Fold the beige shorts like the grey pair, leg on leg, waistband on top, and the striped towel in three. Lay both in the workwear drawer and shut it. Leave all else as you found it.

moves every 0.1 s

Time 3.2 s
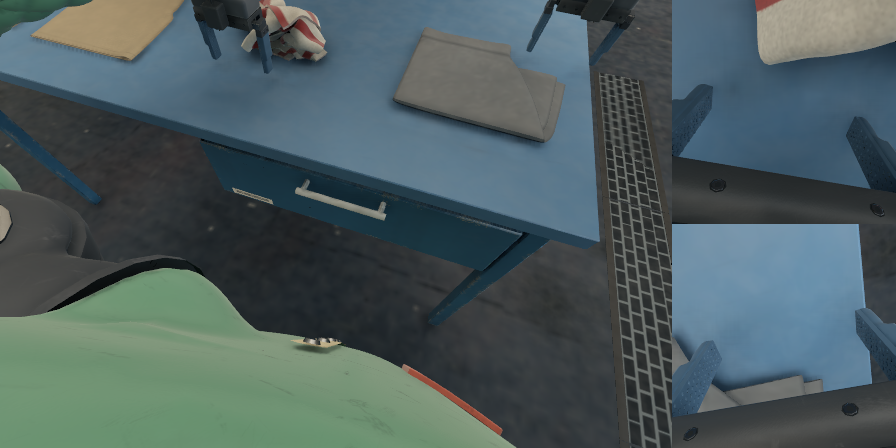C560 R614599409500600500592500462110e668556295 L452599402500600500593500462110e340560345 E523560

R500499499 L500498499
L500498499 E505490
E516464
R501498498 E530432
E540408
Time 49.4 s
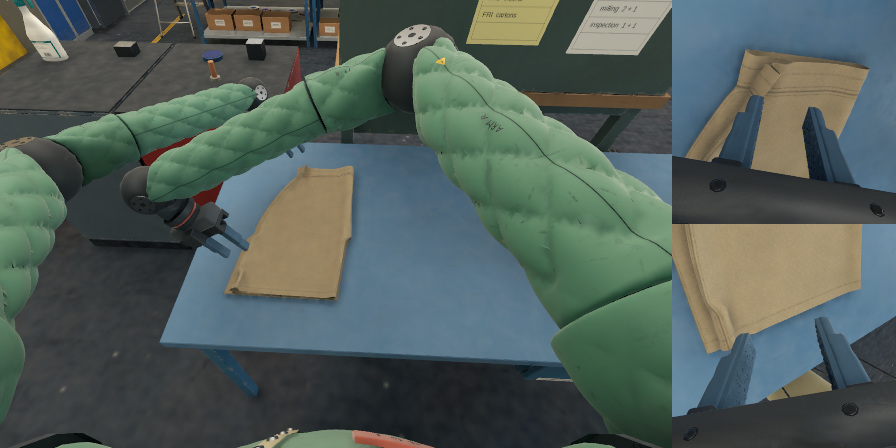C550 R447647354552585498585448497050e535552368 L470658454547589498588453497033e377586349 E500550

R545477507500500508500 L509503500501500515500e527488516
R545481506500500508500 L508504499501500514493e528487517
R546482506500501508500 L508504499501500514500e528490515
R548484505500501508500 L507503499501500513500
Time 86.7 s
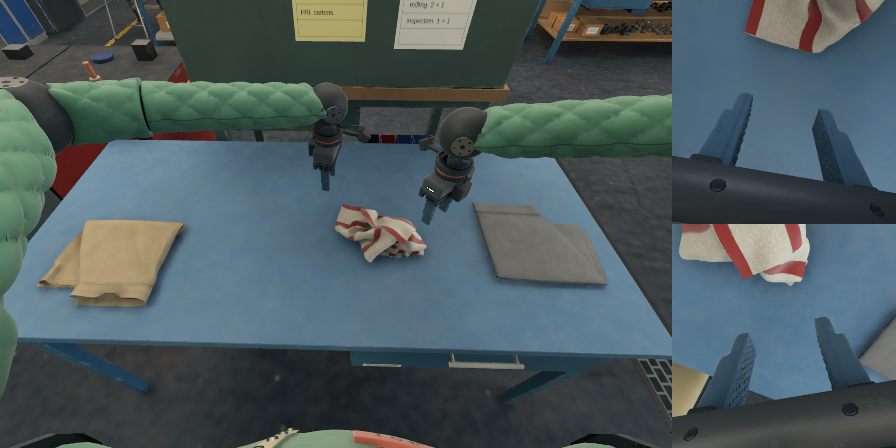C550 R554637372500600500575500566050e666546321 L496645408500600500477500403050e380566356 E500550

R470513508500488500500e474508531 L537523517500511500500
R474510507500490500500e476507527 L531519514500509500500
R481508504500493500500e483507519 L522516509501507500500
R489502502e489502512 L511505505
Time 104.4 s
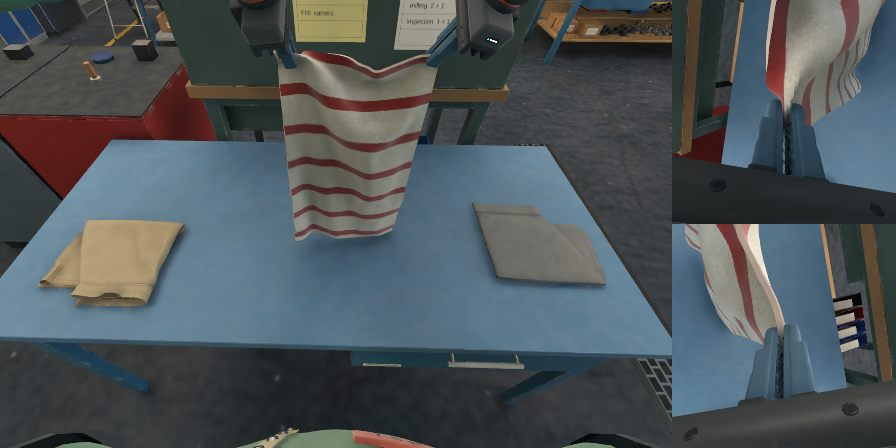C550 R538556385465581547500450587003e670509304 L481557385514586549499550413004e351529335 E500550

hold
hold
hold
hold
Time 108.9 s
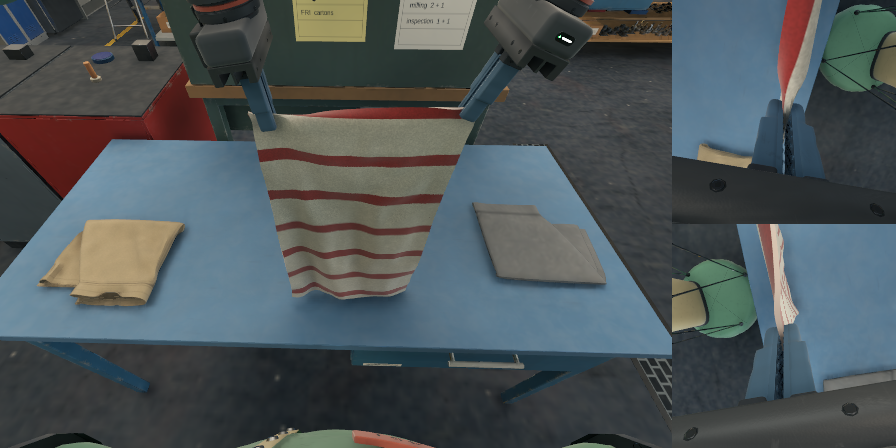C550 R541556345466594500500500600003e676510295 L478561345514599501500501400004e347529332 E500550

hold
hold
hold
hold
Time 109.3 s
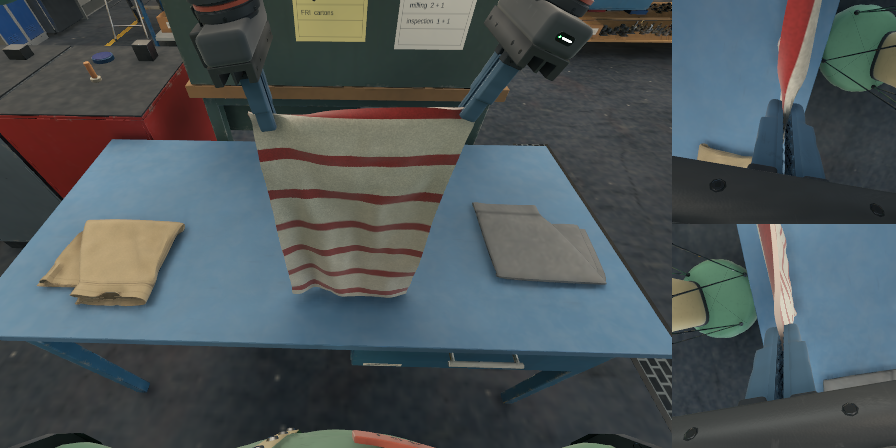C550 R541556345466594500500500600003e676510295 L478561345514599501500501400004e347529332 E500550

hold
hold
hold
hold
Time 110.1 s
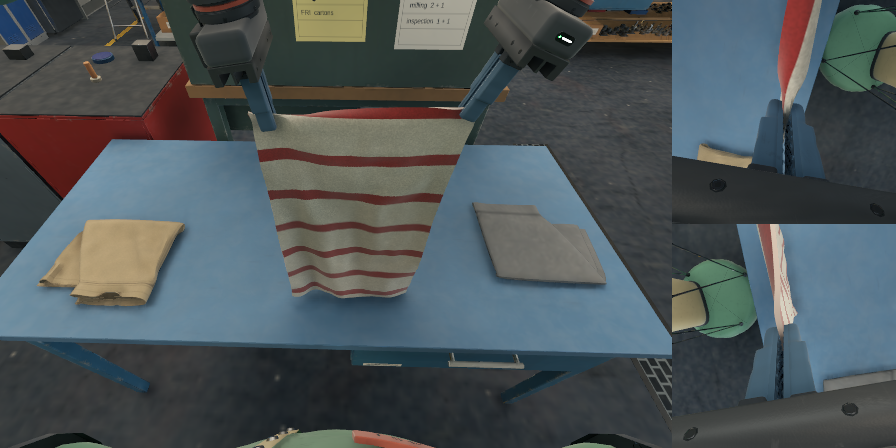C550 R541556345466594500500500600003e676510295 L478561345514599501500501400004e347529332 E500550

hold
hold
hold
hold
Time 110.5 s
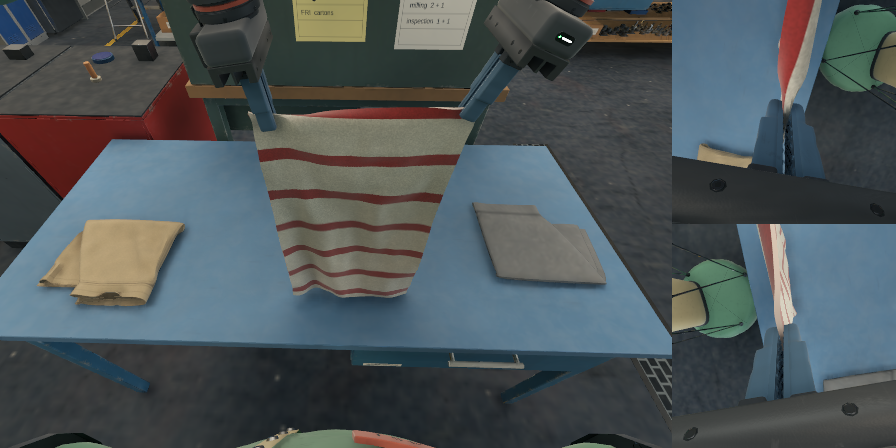C550 R541556345466594500500500600003e676510295 L478561345514599501500501400004e347529332 E500550

hold
hold
hold
hold
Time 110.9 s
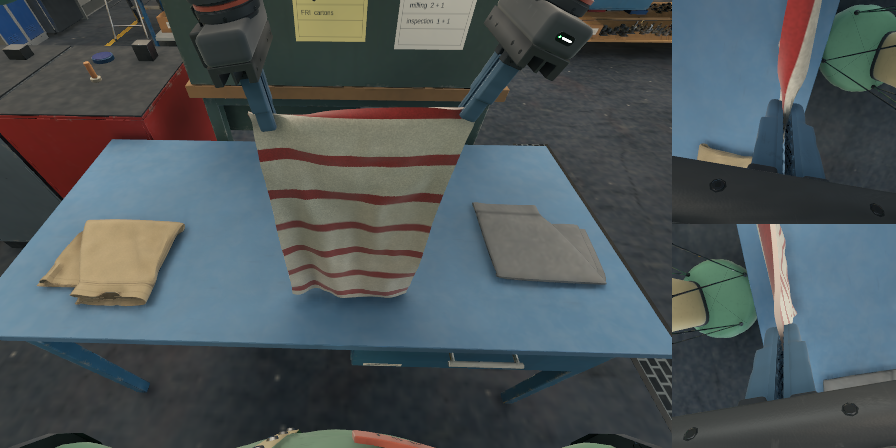C550 R541556345466594500500500600003e676510295 L478561345514599501500501400004e347529332 E500550

hold
hold
hold
R499502504 L499502503499500500508
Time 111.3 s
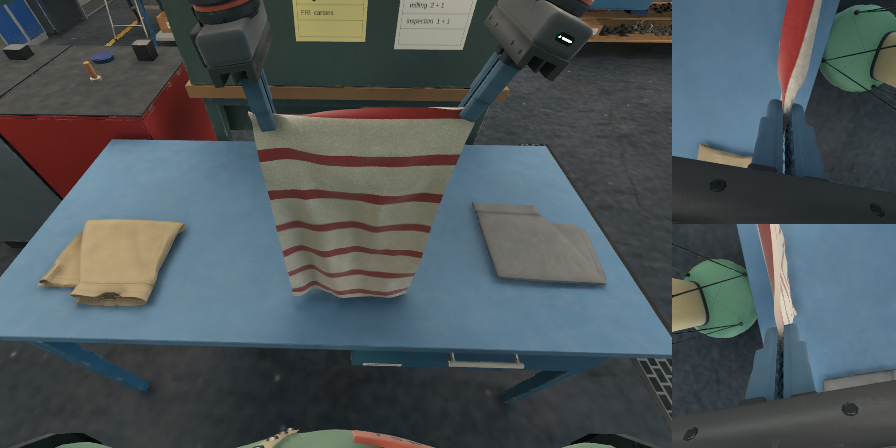C550 R541557345466594500500500600003e676510295 L478561345514599501500501400004e347529332 E500550

R499507509 L499507509499500500490
R499511515e494501512 L499511516499501500500
R499514519499500500500e493501514 L499514521499501500500
R499517523 L499517524499500500500
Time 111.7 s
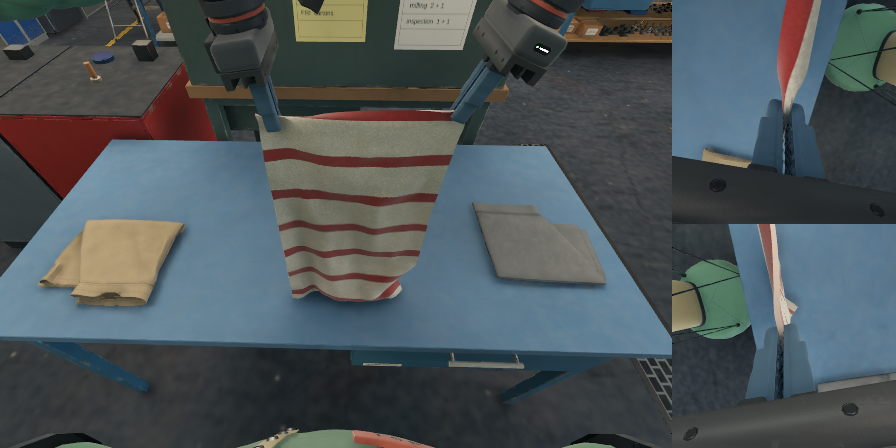C550 R541562352466594499500501600003e674511299 L478566353514599500499500400004e348532333 E500550

R499520524499500500500 L499519525498500500500
R499519525499500500500 L499520525498500500500
R500520526498500500500 L499520525498500500500
R500520525e489505520 L499520525
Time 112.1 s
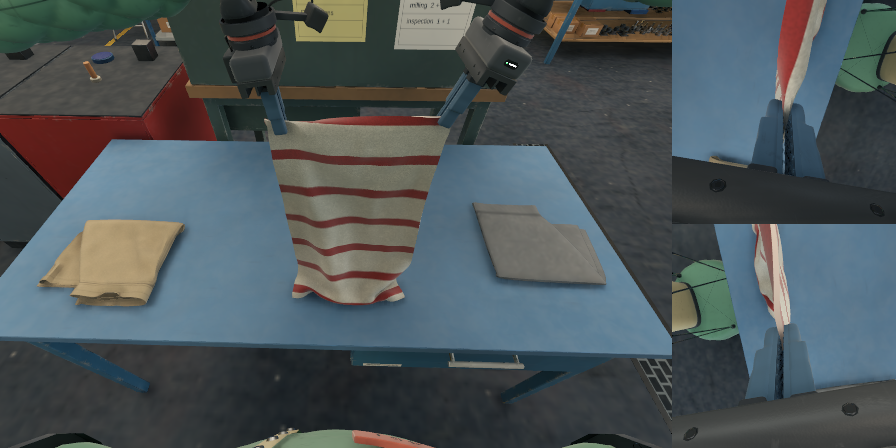C550 R541572363465594497500503600003e672515305 L478575364514599497500497400004e349539335 E500550

R499520524499500499500e489503520 L500520525499500500500
R499520525498500499500e489505521 L500520525498500500500
R500519525e489509521 L499520524
R500521525499500500500e488509521 L499521525499500500500
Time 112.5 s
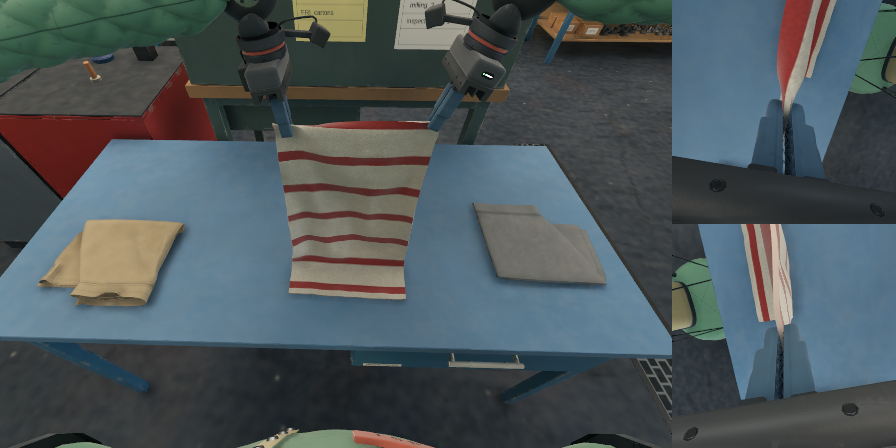C550 R541581374466594495500505600003e668517311 L478585375514599494499494400004e351544337 E500550

R500520524499501500500e488508520 L499521524499500500500
R499521524e487508521 L499521524
R499521524499500500500 L499521524499500500500
R500522524 L500521524e511510509
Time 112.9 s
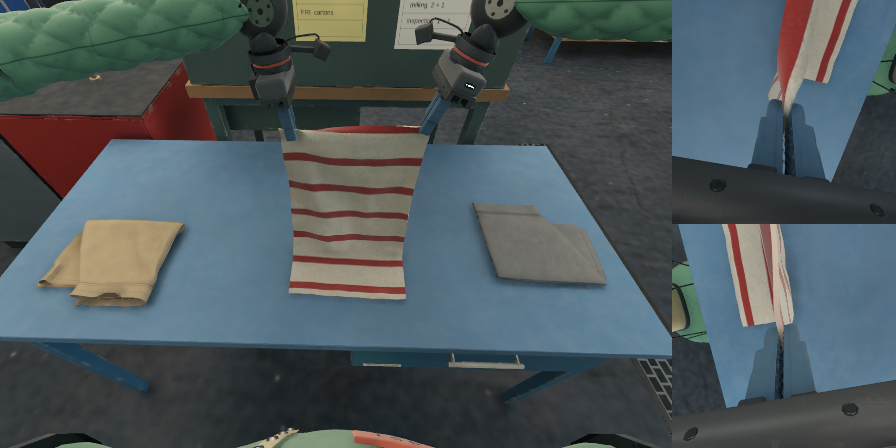C550 R541590385466594493500507600003e664520318 L478594386513599493499493400004e354549340 E500550

R500522524e486511521 L500522524
R500522524e486510521 L499521524499500500500
R499521524499500500500e485510522 L499521523
R499523523e484512522 L499523523
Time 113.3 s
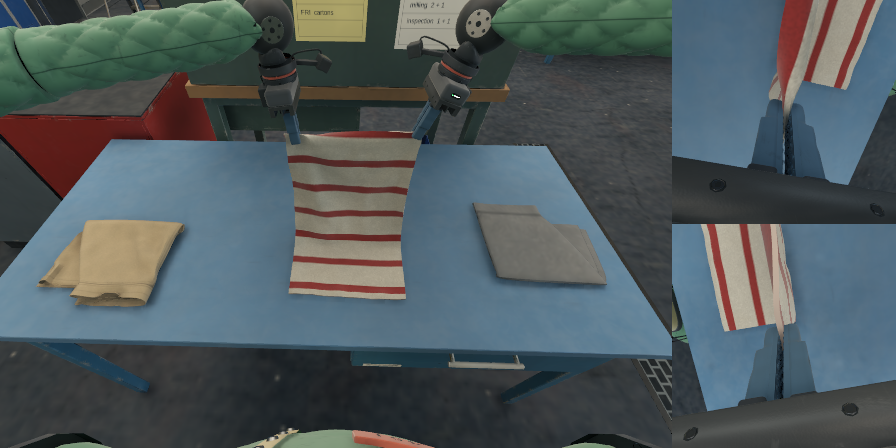C550 R541601396466594492500509600003e660524324 L478604396513599491499491400004e357552342 E500550

R500522524 L499522524
R500522524 L499522524
R500522523 L500522523
R499522523 L500522523
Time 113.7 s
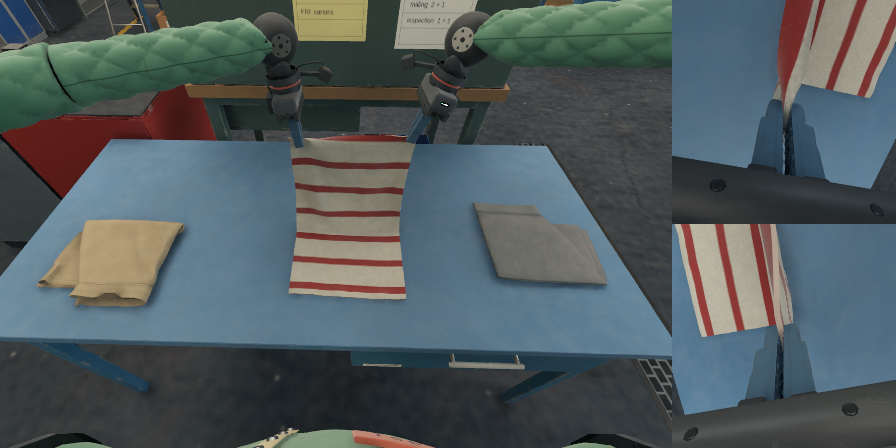C550 R541611406466594492500509600003e656528330 L478614406513599491499491400004e362557345 E500550

R499522523502501500500e482512520 L499522523501500500500
R500522524 L499523523502500499500
R500522523503500499500 L500523524503500499500
R500523523 L499523524
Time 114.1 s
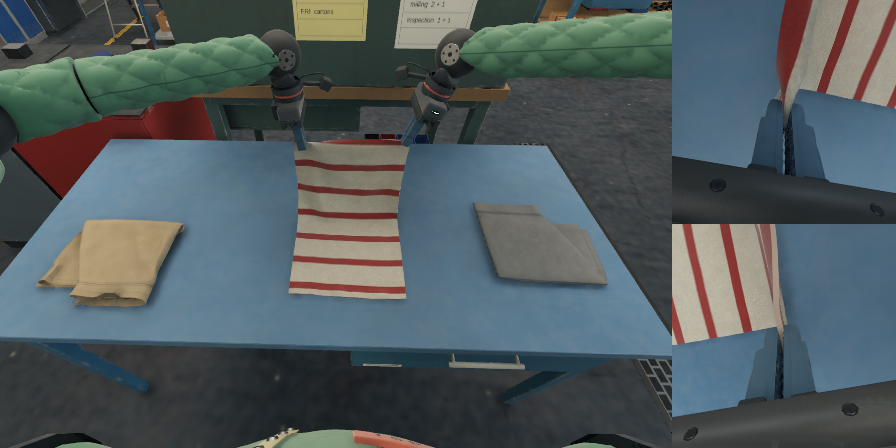C550 R541621417466594495500506600003e651533335 L478625417514599494499494400004e365562347 E500550

R500523524503500500500 L499523524502500500500
R500524524e481518519 L500522524503499500500e517512509
R500523523503500500500 L500523523e519510510
R500521521 L499521521502500500500e520513510
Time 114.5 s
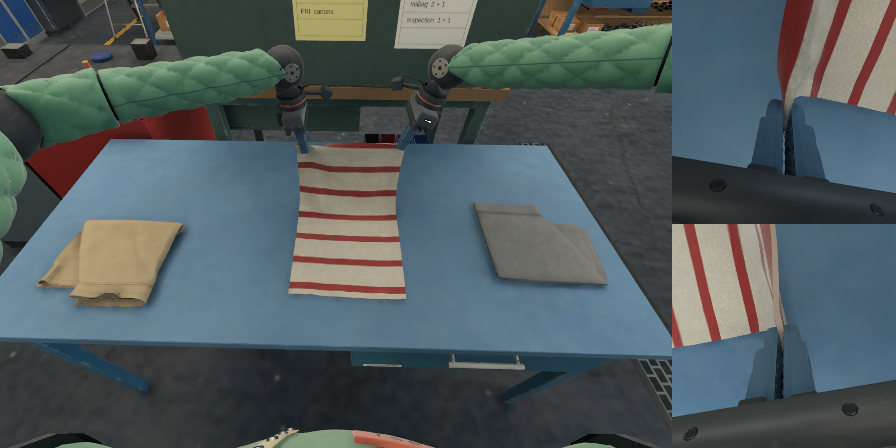C550 R541631427466594497500503600003e645538340 L478635427514599496500496400004e370566350 E500550

R500519519502500499500 L499519519502500500500e518515508
R499515515502501500500 L499514515503500500500e517512508
R499510510 L499510510
R500505505501500500500 L500505504
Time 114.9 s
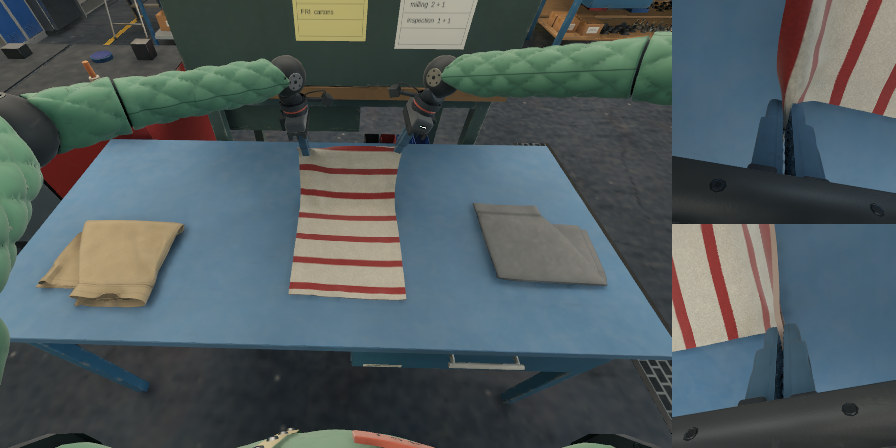C550 R541638433465594499500501600003e642543344 L478642433514599499499499400004e374570351 E500550

hold
L499498499
hold
hold
hold
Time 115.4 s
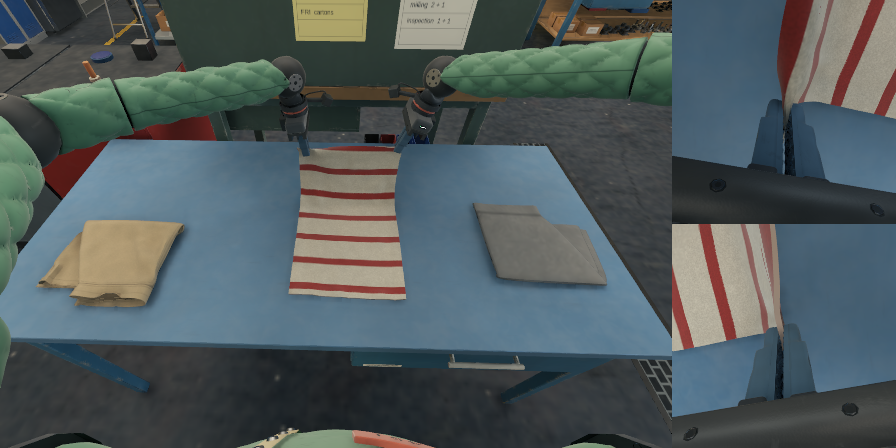C550 R541638433466594500500500600003e641543344 L478642433514599499499499400004e374570351 E500550

L500498500
hold
hold
hold
hold
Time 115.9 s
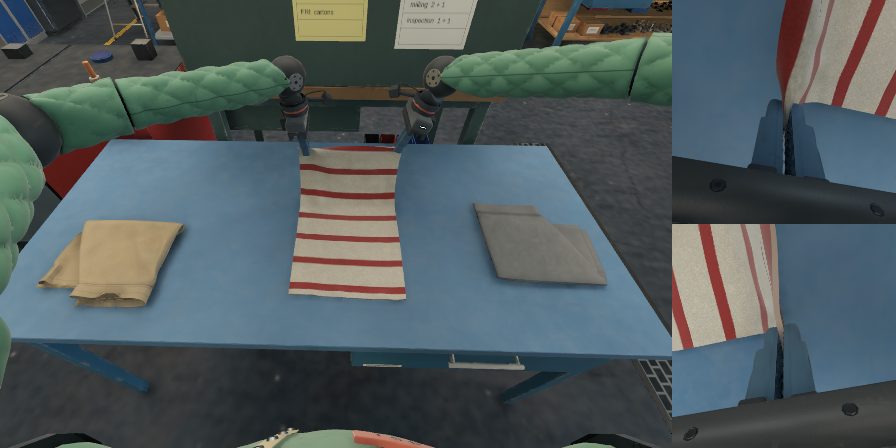C550 R541638433466594499500501600003e641543344 L478642434514599499499499400004e374570351 E500550

R499499499501500499500 L499500499500500500508
R499504499502500499500 L499504499502500500500
R499509498504500500500 L498510499504500500490
R499515497507500500500 L498516499507500500500
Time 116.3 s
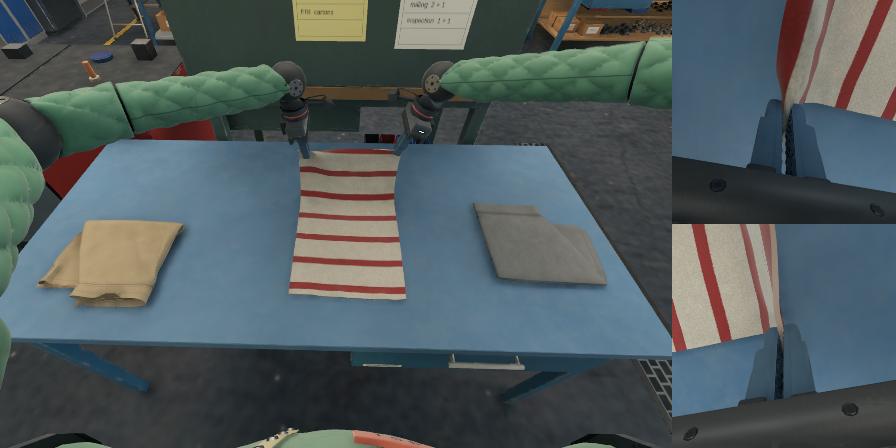C550 R541641433466594503500496600003e642544344 L478645434514599503500503400005e374571351 E500550

R498517495510501500500 L498518499510500500500
R498514492510501500500 L498515497510500500500
R499510489509500499500e500503500 L498511493509500500500
R499507485508500499500e502500499 L498506488509500499500e493505495
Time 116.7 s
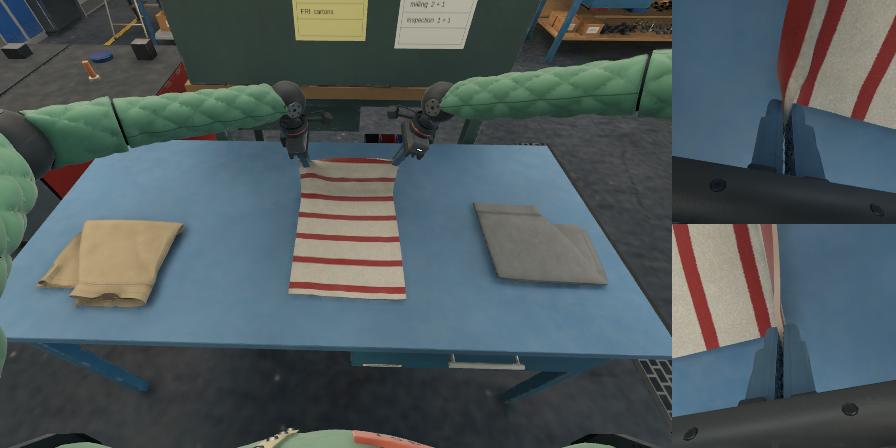C550 R541647430466593516501483599003e645544342 L477651432514598516500516401004e370574348 E500550

R499505481508500500500e504502497 L499503483508500499500
R500504478508500500500e505501496 L499502481508500500500
R500505478508500500500 L499505480508500500500
R499506480508500500500 L499506483508500500500
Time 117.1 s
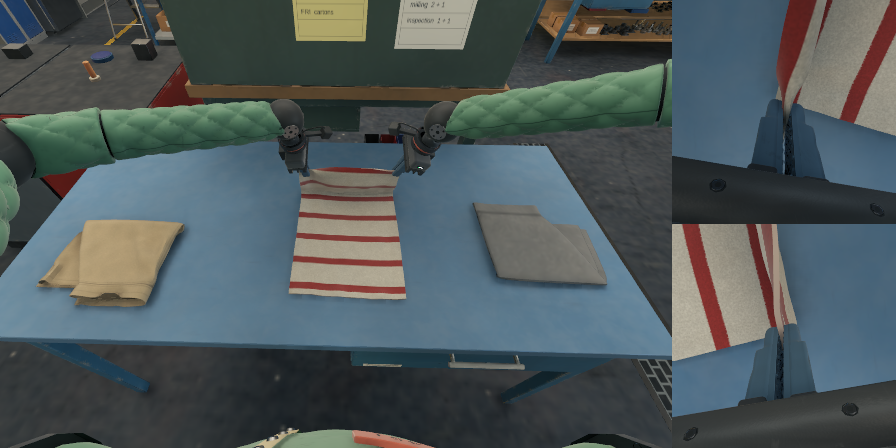C550 R541650422466590527501472596003e649543338 L477653425514595527500528404004e365575345 E500550

R499509481507500500500 L499507485507500500500
R499511482507500500500 L499510485507500500500
R499512483507500499500 L499511485507500500500
R499512483507500499500 L499511485507500500500
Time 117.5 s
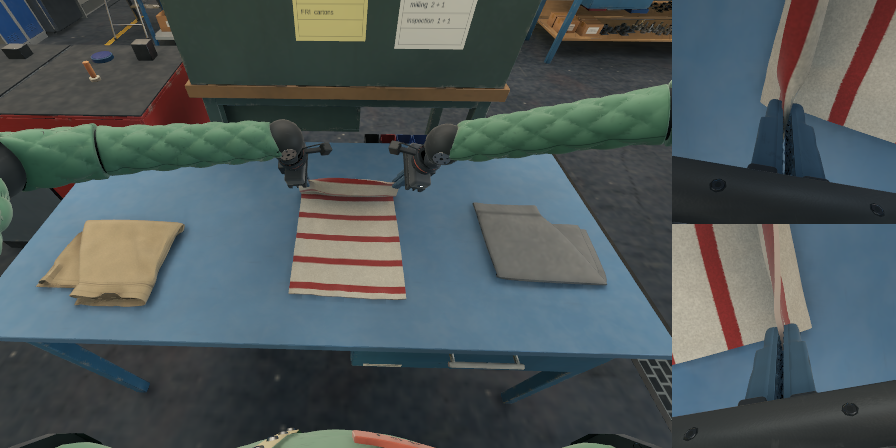C550 R541655415466587535500463593003e653546335 L477658419514592536499537407004e361578342 E500550

R499512483507500500500 L499511486507500500500
R500513484507500500500 L500512486507500499500
R500513484507500500500 L500511486508500499500
R499513483507500500500e502521497 L499511486507500500500
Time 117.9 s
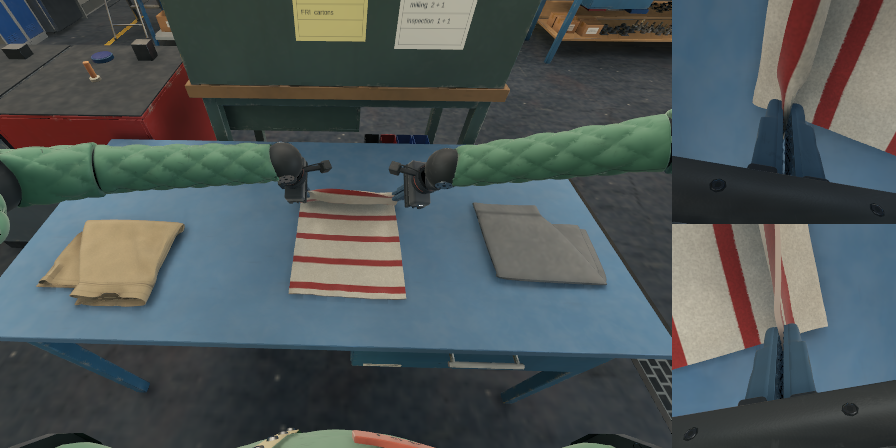C550 R541661409466584543500454589003e657554332 L478663414514588546500546411004e358583338 E500550

R499513484507500500500e503521496 L499511486506500500500e500509497
R499512484506500500500 L499511487506500500500e500509497
R499513484506500500500 L499511486506500500500
R499513483506500500500 L499511486506500500500
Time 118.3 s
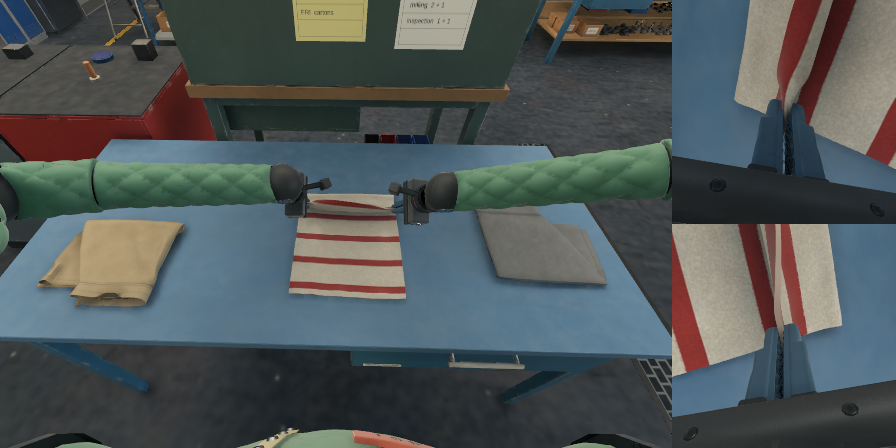C550 R541667402466580550500447585003e660562328 L477668408514584552500553415004e356587336 E500550

R499513484506500500500 L500511486506500500500
R500513484506500500500 L500511486506500500500
R499512485506500500500 L499511487506500500500
R499510487505500500500 L499508489505500500500
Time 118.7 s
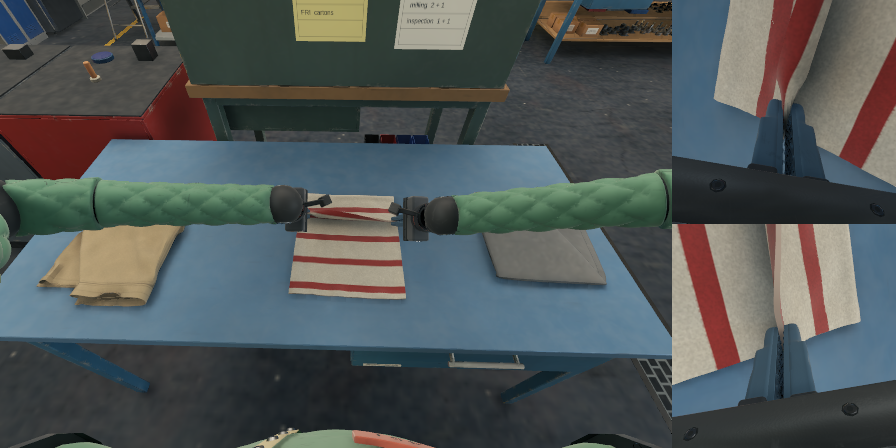C550 R541673396466575556500440580003e663572323 L478673403514580559499559420004e355593333 E500550

R499507491504500500500 L499506492504500500500
R500502495 L499502496
hold
hold
hold
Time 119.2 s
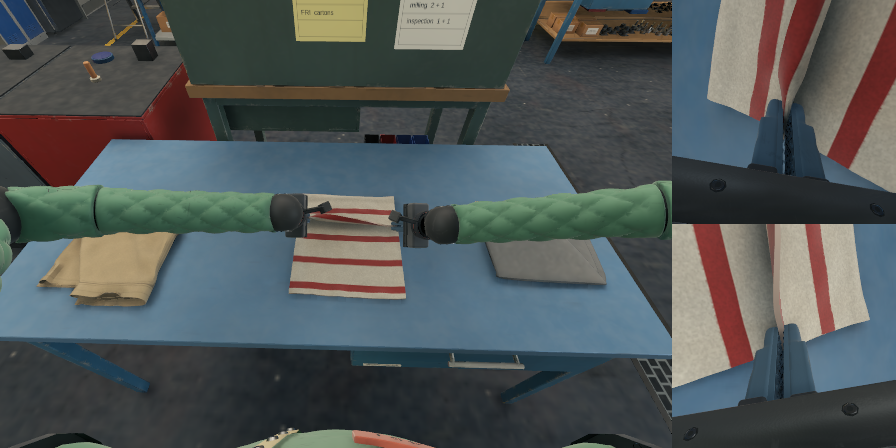C550 R541675395466574558501438579003e664576321 L478675402514578560500561421004e355595332 E500550

R499498499500500499517 L499499499501500500516
R499498499500500499527 L499499499501500500526
R499497498498500499500 L499499498499500500500
R499498497496500500500 L499498497496500500500
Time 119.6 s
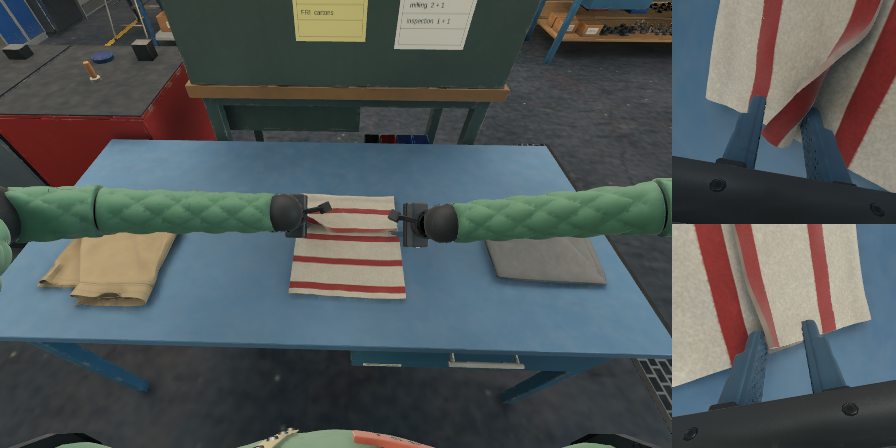C550 R541674395467575557500440580030e663575322 L478675402514579560499560420030e355595331 E500550

R499498495493502498500 L499498495492499500500
R500501492489503495500 L499500493490498501500
R499501490487503494500e481478525 L499501491488499503500
R498502488486503494500 L499502488486499503500
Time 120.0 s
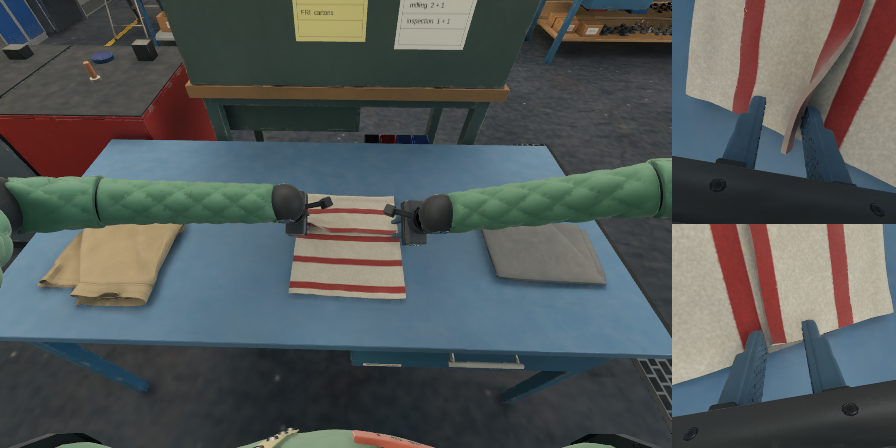C550 R541675391474585545500453588030e660569327 L477676399511588547500547412030e356592334 E500550

R499502487486504492500 L499502486485499503500
R499502485485504491500 L500502485486499503500
R499501484485503491500 L499501484486499504500e512492512
R499501484486503491500 L498501484486498504500
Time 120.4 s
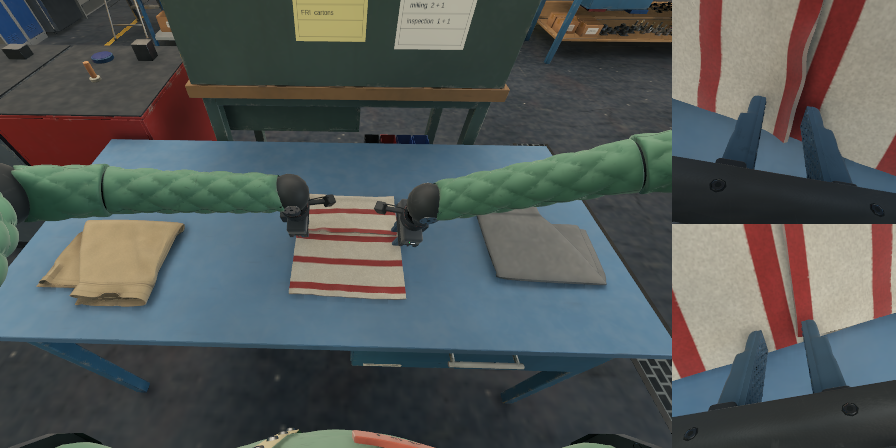C550 R541677385486595527500472596030e653561335 L477677393506596528499528404030e359589337 E500550

R499500484487502492500 L499500484487499504500
R499499483487501492500 L499499484487500503500
R500498483488501492500 L499498484489500503500
R500496484489501493503e482492515 L498497484490499503503
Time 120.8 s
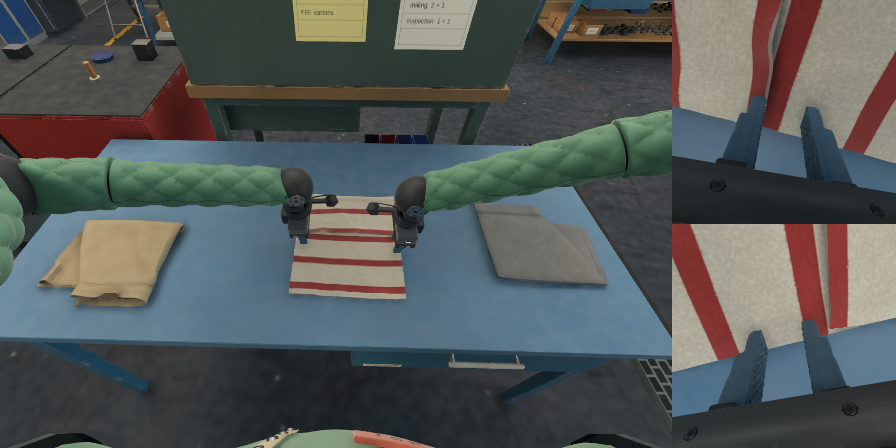C550 R541677379498599510500490599030e646557341 L477677386501599511499511401030e361587339 E500550

R499493484490500496500 L499493483490499502500
R499489484491500498500 L499489484491500501500
R499492489 L499492489494500500500
R500495496498500500500
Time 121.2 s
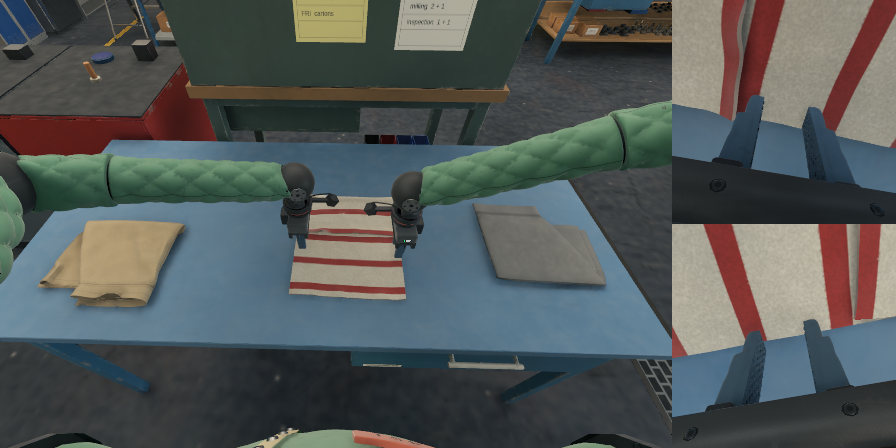C550 R541674374501600501500499600033e644555343 L477675381500600500500500400033e362586340 E500550

hold
hold
hold
hold
R498495490500500500503 L499494489500500500503
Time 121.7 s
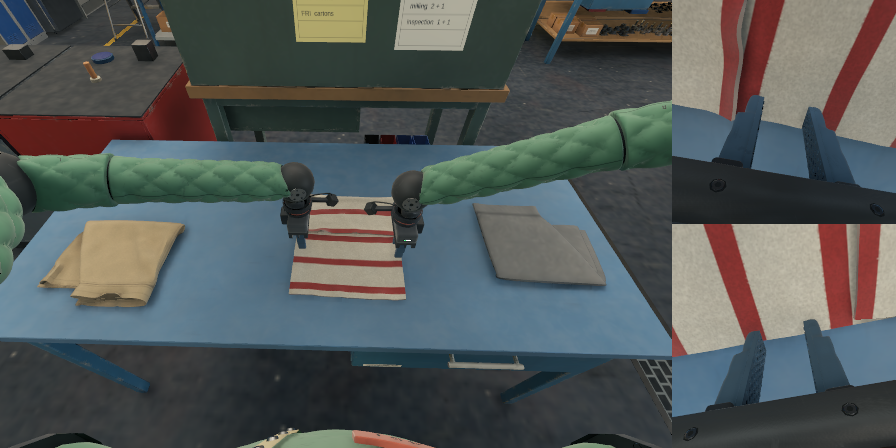C550 R541675374501600500500500600033e645555343 L477675381500600500500500400033e362587340 E500550

R497491479500501500508 L498489477500500500507
R495489467e503499498 L497487462
R495491459500500500505e503500497 L497490452500501501505e491500494
R495498455e503506498 L497498447e492504493
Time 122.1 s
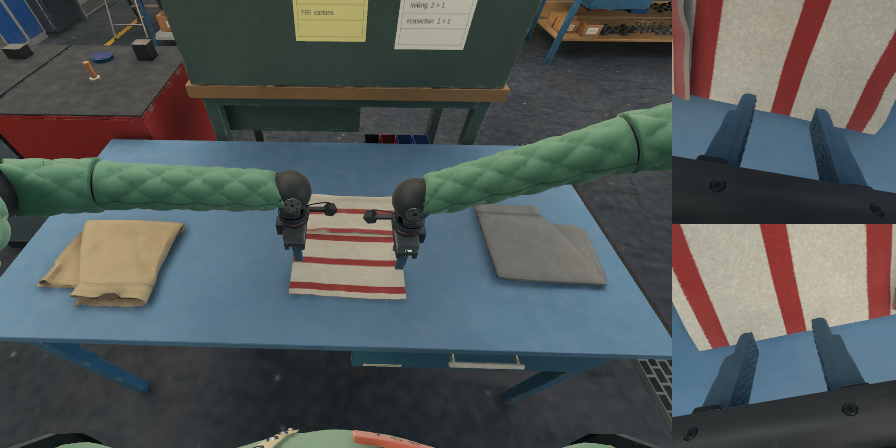C550 R539670362500600500501500600045e647553341 L476671367500600500500500400045e357585337 E500550

R497505456500500500500e502511498 L498504450500500500500e493507492
R498510463e500512500 L499509459
R498510473 L499509469
R499505486 L499505484
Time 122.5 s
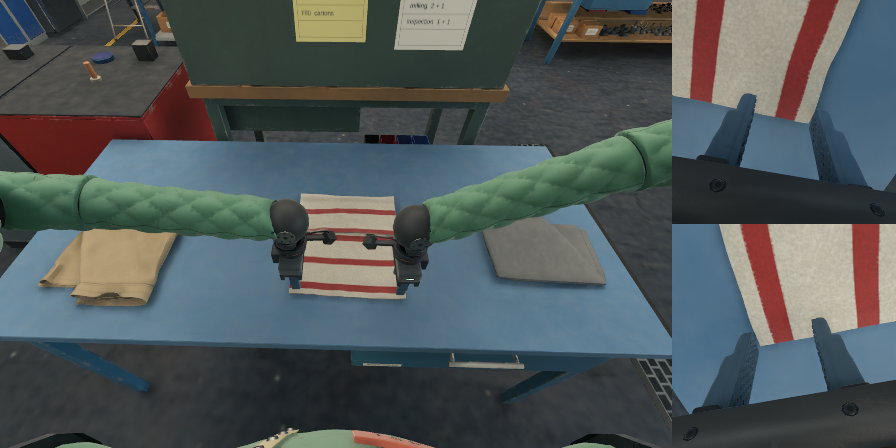C550 R538674348500600500501500600045e648557341 L475674351500600501500501400045e354588334 E500550

R500502494500500500503
hold
L500499499
hold
hold
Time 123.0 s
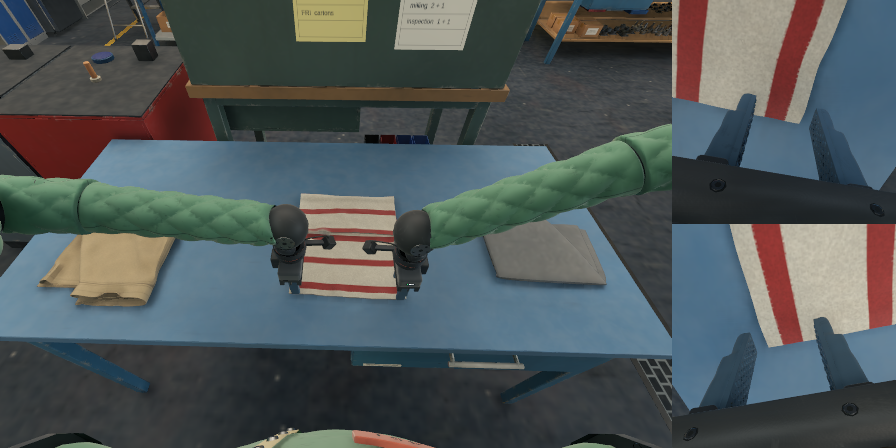C550 R538675346500600500501500600048e648558340 L475674349500600500500500400045e354589333 E500550

R499503498 L500504498
R499508498 L500510497
R500512497499500500500 L500513496
R500511497 L500511497
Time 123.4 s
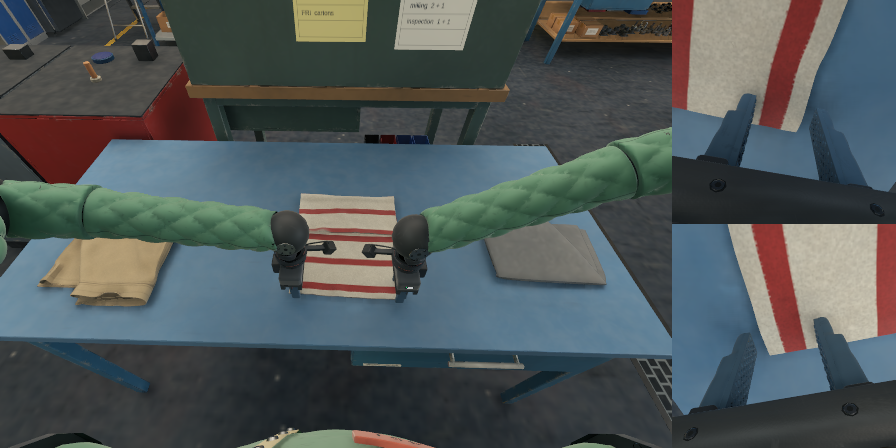C550 R538679346500600500501500600048e647560341 L475679348500600500499500400045e355591333 E500550

R500506497 L500506498500500500500
L500501499
hold
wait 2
R500500499 L500500499
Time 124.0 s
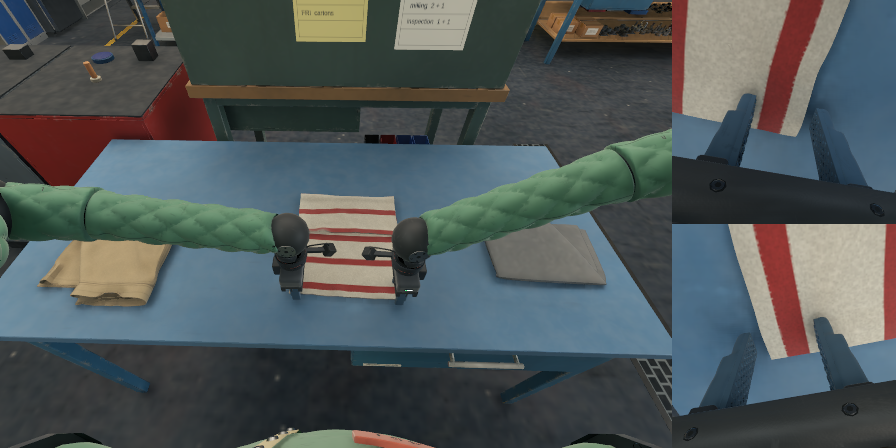C550 R538680345500600499501501600048e647562341 L475680348500600500499500400045e355592333 E500550

R500501499 L500501499
R500502499 L500502499
L500502499
R500502499
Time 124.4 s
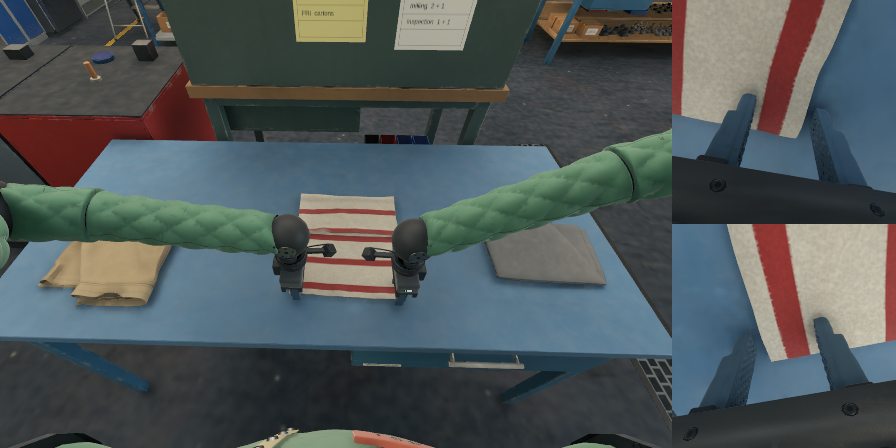C550 R538680345500600500501500600048e647562341 L475681348500600500500500400045e355593333 E500550

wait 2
R500501499
hold
L500501499499500500503
L500501499499500500503
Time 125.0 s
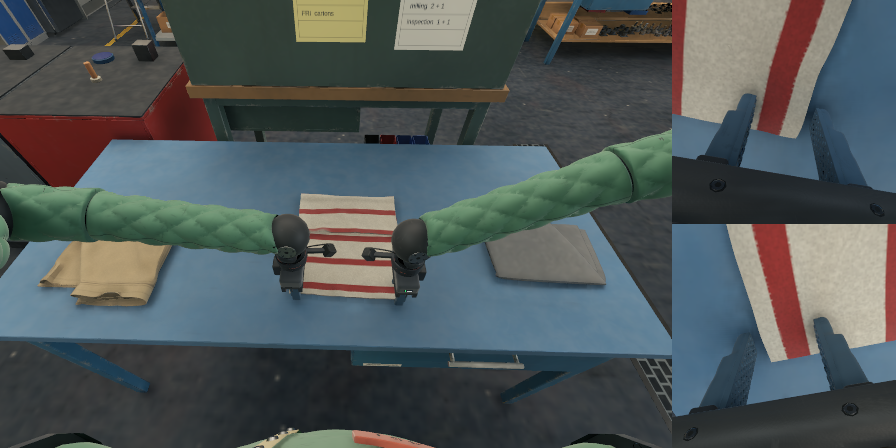C550 R538681346500600500501500600048e647562341 L475681348500600500500500400048e355593333 E500550

R500501499500499500491 L500501499500500500494
R500501501 L500501501500500500500
R500501502499500500483 L500502501499500500491
R500501503 L500501502
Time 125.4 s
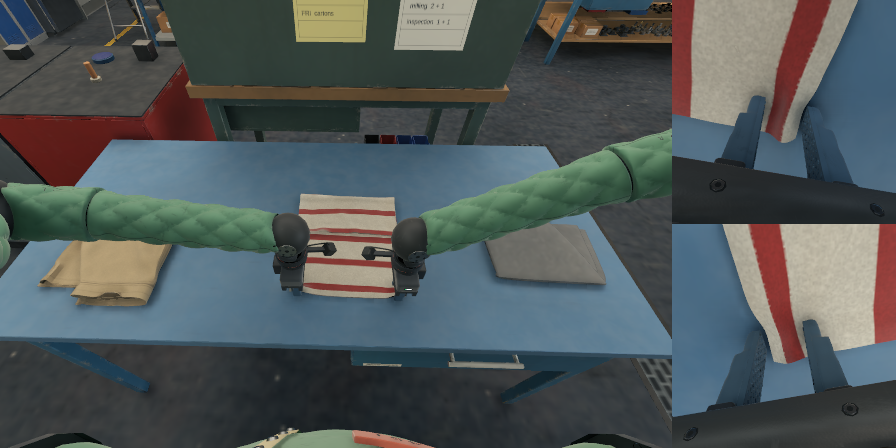C550 R538681346500600500500500600031e647562341 L475681349500600500500500400031e355593333 E500550

R500501502500500500490 L500501502500500500490
R500501503500500500490 L500501503500500500490
R500501503500500500490 L500501503499500500491
R500501504 L499501504
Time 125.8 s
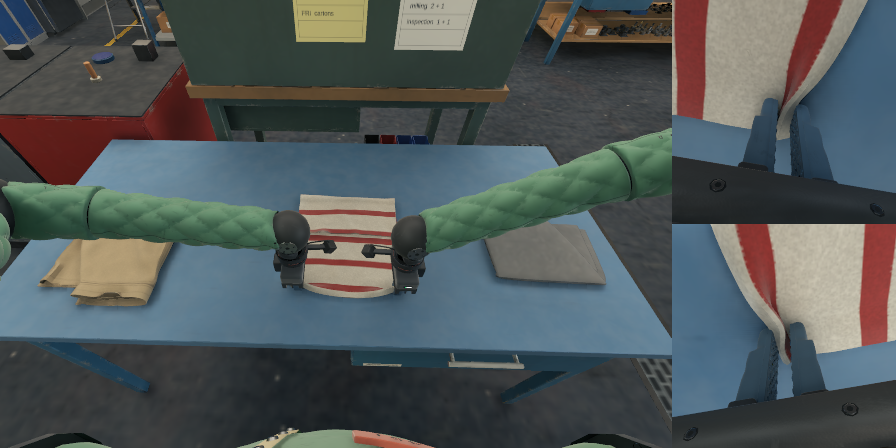C550 R538681348500600500500500600012e647562341 L476681351500600500500500400012e356592334 E500550

R500501503500500500496 L499501503500500500496
R500501504 L500502503
R500501504 L500502503
R500502504 L500501503
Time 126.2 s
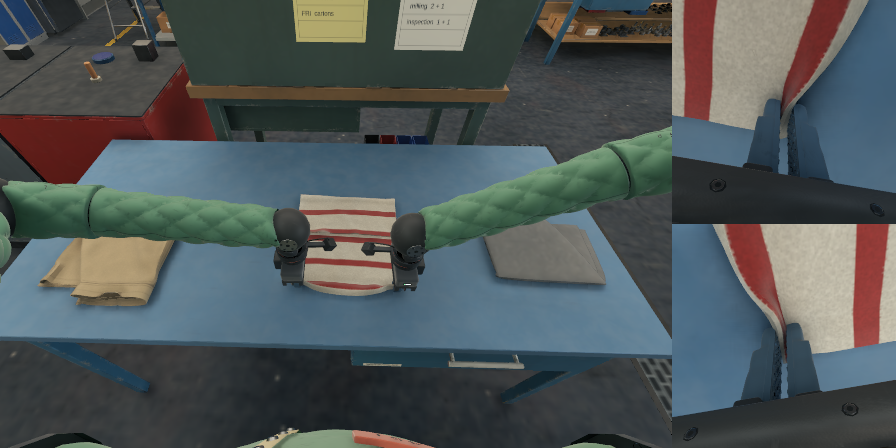C550 R538681350500600500500500600007e646562342 L476681353500600500500500400008e356592334 E500550

R500501503 L500501503
R500501502 L500502502
hold
L499501499
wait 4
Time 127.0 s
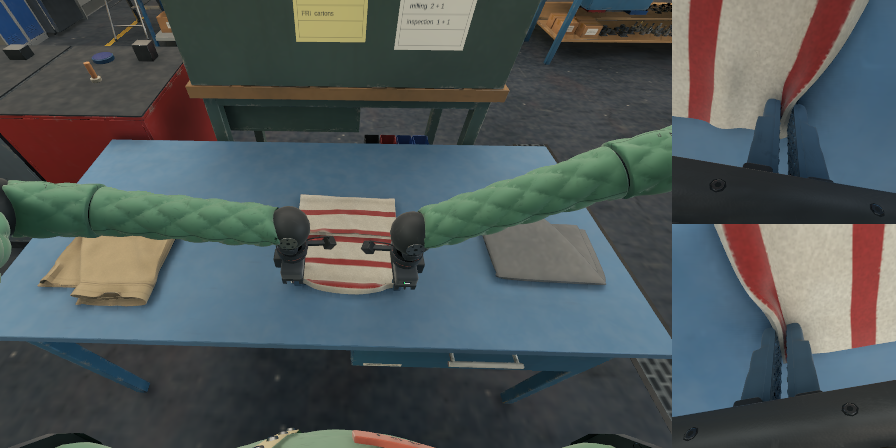C550 R538681350500600500500500600007e646562342 L475680353500600500500500400008e356592334 E500550

R500496502500500500497 L500497501500500500497
R500491505 L500492503
R501485508 L500486506
R501481509 L500481507499501500500
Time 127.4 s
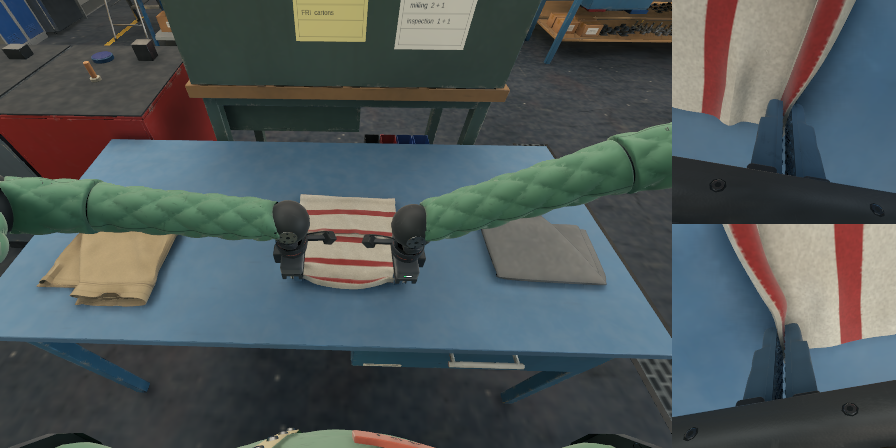C550 R539676353500600500500500600005e647560341 L475677355500600500500500400005e356591334 E500550

R500479510499500500500 L501478510498501500500
R500479511497501500500 L501478511497500500490
R500480513496500500500 L500480512497500500500
R500481514497500500500e496487504 L500481514497500500500
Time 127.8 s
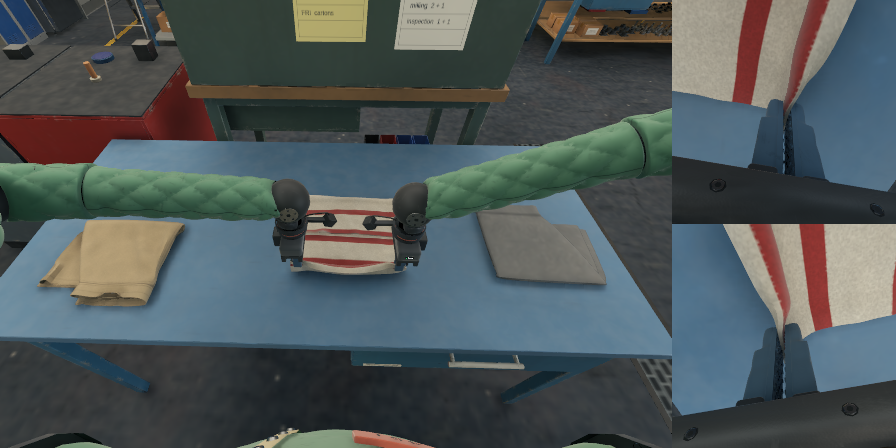C550 R539668358500600496501504600005e648554340 L476668360500600496499496400004e356586336 E500550

R500481515497500500500 L500481515497500500500
R500482515496500500500 L500482515496500501500
R500482515496500500500 L500482515496500501500
R500483515497500500500 L500483516496500500500e507490508
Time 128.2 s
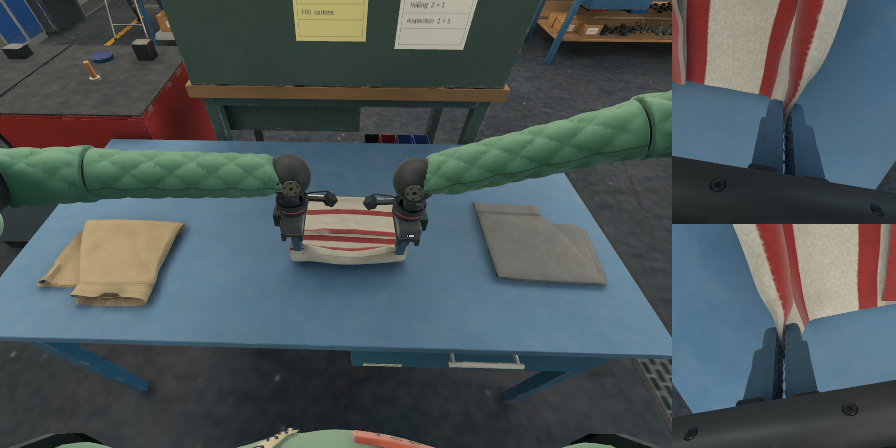C550 R539661365500600491501509600005e648549341 L476661367500600490499490400004e357582338 E500550

R499484516496500500500 L500484516496500500500
R499483517495500500500 L500484517496500500500
R500485517495500500500 L500485516495500500500
R500485517495500500500 L500485518495500500500
